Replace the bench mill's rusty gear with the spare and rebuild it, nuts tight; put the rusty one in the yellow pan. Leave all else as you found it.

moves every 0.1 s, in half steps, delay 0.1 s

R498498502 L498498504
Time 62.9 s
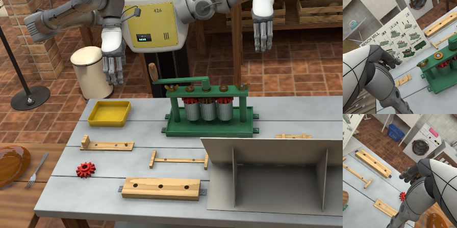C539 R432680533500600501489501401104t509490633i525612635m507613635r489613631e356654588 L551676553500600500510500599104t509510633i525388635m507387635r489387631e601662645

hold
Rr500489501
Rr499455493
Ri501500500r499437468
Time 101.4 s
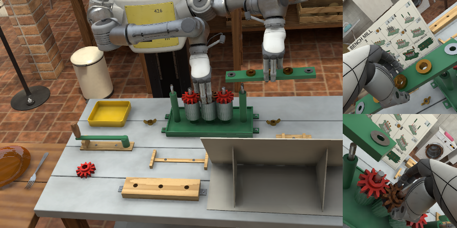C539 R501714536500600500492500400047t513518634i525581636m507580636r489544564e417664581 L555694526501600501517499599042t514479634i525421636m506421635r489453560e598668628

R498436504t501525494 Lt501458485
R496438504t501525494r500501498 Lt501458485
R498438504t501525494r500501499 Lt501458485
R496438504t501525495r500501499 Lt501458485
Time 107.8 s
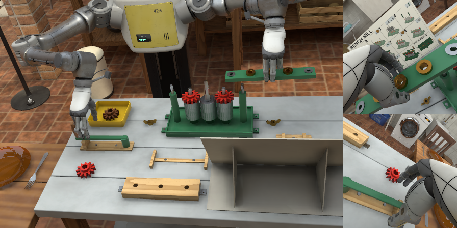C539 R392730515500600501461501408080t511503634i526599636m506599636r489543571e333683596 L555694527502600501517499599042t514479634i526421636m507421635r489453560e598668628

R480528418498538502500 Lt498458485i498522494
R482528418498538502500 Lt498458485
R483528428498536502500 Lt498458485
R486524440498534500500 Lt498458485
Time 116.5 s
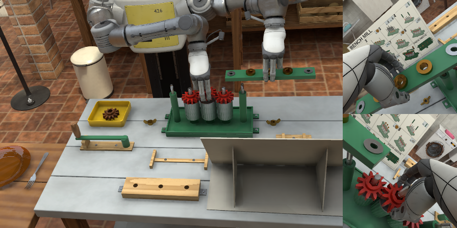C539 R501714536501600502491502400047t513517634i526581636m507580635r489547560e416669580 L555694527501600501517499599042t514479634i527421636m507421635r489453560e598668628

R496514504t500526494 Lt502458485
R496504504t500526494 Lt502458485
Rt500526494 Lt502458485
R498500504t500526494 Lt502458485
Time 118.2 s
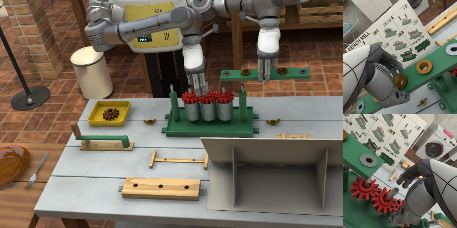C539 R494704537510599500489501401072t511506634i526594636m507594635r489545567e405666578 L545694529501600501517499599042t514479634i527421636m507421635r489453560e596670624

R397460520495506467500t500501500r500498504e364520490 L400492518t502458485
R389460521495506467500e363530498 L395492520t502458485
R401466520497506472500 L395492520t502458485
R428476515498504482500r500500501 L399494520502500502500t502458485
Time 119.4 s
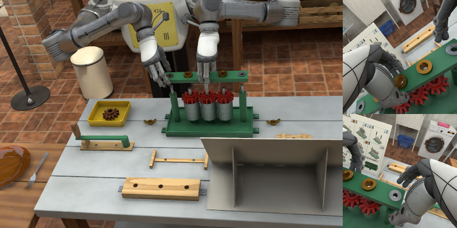C539 R469695541536593494484500401071t511507634i526594636m507595635r489543571e371671579 L502695535499600502515499599042t514479634i527422636m507421635r489453560e582676598

Lt503458485
R498498504500500498500t500501500i500498500m500497500 Lt503458485
R498500504t501505500i500495500m500494500 Lt503458485
Rt501508500i500492500m500491500 L498490504498498500500t503458485
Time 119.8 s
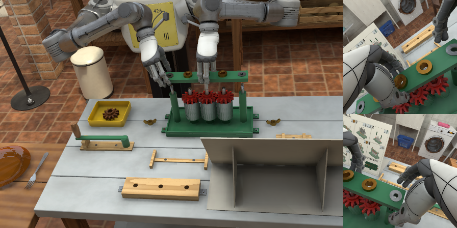C539 R469695541537593494484500401070t512508634i526594636m507593635r489543571e370671579 L502695536499600502515499599042t514479634i527422636m507421635r489453560e582676598

R496502504t502510500i500490500m500489500 Lt503458485
Rt502510500i500489500m500489500 L497492506498500500500t503458485
R498500504t502510500i500489500m500489500 Lt503458485
Rt502510500i500489500m500489500 Lt503458485
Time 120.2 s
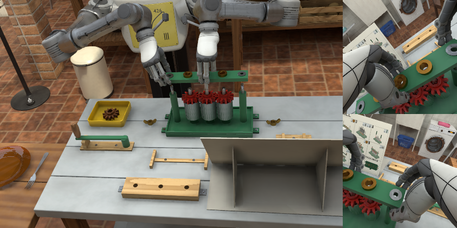C539 R469696541537593494484500401045t513519634i526580636m507580636r489543571e370672579 L502696536499600500515500599042t514479634i527422636m507421635r489453560e582676598

Rt500503499i500498499m500498499 Lt503458485
Rt501520495i499491497m500492496r500500498 L498490502t503458485
Rt503536489i498484495m499485493r500500497 Lt503458485
Rt504542486i498479495m499480493r500500497 Lt503458485
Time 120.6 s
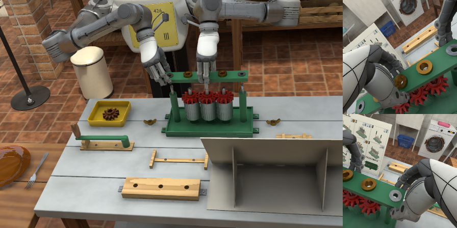C539 R469696541537593494484500401043t514520634i526579635m507579635r489543570e370672579 L502695536499600500515500599042t514479634i527422636m507421635r489453560e582676598

Rt504540487m499480493r500500497 Lt503458485
Rt504541486i497477494m499478492r500500497 Lt503458485
Rt504541486r500500497 Lt503458485
Rt504541485r500500497 Lt503458485
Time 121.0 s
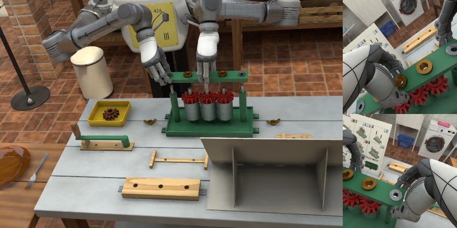C539 R469696541537593494484500401042t514521634i526579635m507578635r489543567e370672579 L502695536499600500515500599042t514479634i527422636m507421635r489453560e582676598

Rt504542485r500501497 Lt504458485
Rt504542485r500501497 Lt504458485
Rt504542485r500501497 Lt504458485
R497498506t504542485r500501498 Lt504458485
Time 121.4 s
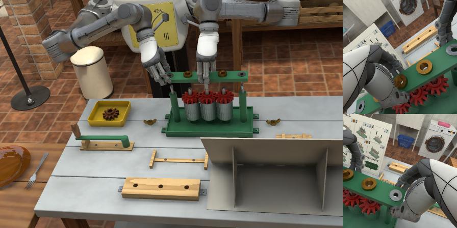C539 R469696541537593494484500401042t514521634i525578635m507578635r489544563e370672579 L502695536499600500515500599042t514479634i527422636m507421635r489453560e582676598

Rt504542485r500501498 Lt504458485i496523493
Rt504542485r500502499 Lt504458485
R498496504t504541485 Lt504458485
Rt504541485 Lt504458485
R498504502t504541485 L500498502500496500500t504458485
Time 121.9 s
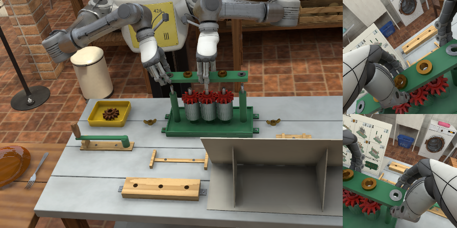C539 R469695542537593494484500401042t514521634i525579635m507578635r489547561e370672579 L502695536499600501516500599042t514479634i526422636m507421635r489453560e582676598

R498514500500498500500t504541485 L500508502t504458485
R498524500t503541486 L500518502t504458485
R498530502t503541486 L498524502t504458485
R498530504t503541486 L498524504t504458485
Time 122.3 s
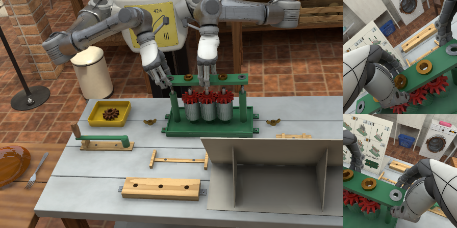C539 R469700541537593495485500401042t514521634i525579635m507578635r489547561e370675579 L502700535499600501514499599042t514479634i526422636m507421635r489453560e583679598

R497526506t503541485 L498520504t504458485
R497516506t503541485 L498508504t504458485
R498506504t503541486 L498498504t504458485
Rt503541486 Lt504458485
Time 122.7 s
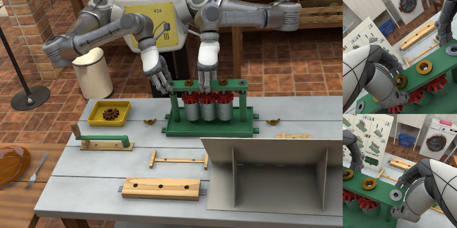C539 R469705541537593494485500401042t514521634i525579635m507578635r489547561e369677579 L502705536499600501514499599042t514479634i526422636m507421635r489453560e583681599

Rt503541486 Lt504458485
Rt503541486 Lt504458485
R498500504t503541486 L500494502t504458485
R498506504t503541486 L500500502t504458485
R498508504t503541486 L500502502t504458485
R498508504t503541486 L498502502t504458485
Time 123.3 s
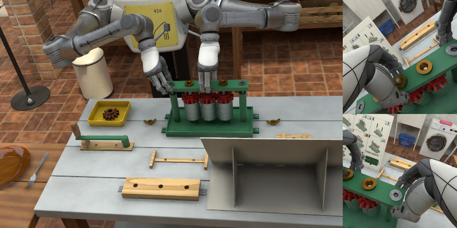C539 R469706541537593494485500401042t514521634i525579635m507578635r489547561e369678579 L503706536499600501514499599042t514479634i526422636m507421635r489453560e584681599

R498508504t503541486 L498502504t504458485
R498510504t502541486 L498502504t504458485
R498510504t502541486 L498502502t504458485
R498510504t502541486 L498502502t504458485
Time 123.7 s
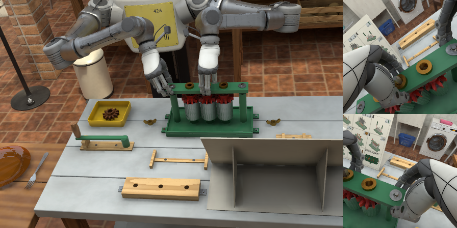C539 R469708541537593494485500401042t514521634i525579635m507578635r489547561e369679579 L502708536499600501514499599042t514479634i526422636m507421635r489453560e584683599

R498508504t502541486 L498502504t504458485
R498508504t502541486 L498502504498498500500t504458485
R498508504t502541486 L498502504t504458485
R498508504t502541486 L498502502t504458485
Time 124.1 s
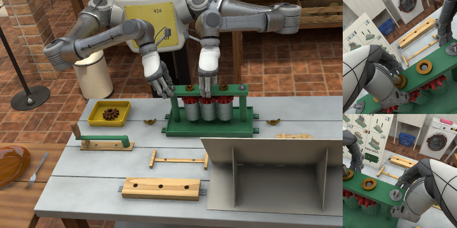C539 R469711541537593494485500401042t514521634i525578635m507578635r489547561e368680579 L502711536499600500514500599042t514479634i526422636m507421635r489453560e584684600

R498506504t502541486 L500498502t504458485
Rt502541486 Lt504458485
Rt502541486 Lt504458485
Rt502541486 Lt504458485
